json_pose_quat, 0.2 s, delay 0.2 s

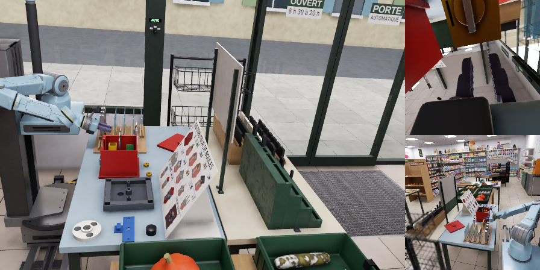R 353 -359 911, 95 -3 -32, 3 100 0, 21. Base. Camera 433 -1930 1625, 21 88 -42, 98 -19 9
{"arm": {"position": [0.353, -0.359, 0.911], "rotation": [0.585, 0.010, 0.811, -0.008], "gripper": 0.021}, "base": [0.000, 0.000, 0.000]}

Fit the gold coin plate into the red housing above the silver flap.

{"arm": {"position": [0.355, -0.359, 0.886], "rotation": [0.590, 0.010, 0.808, -0.009]}}
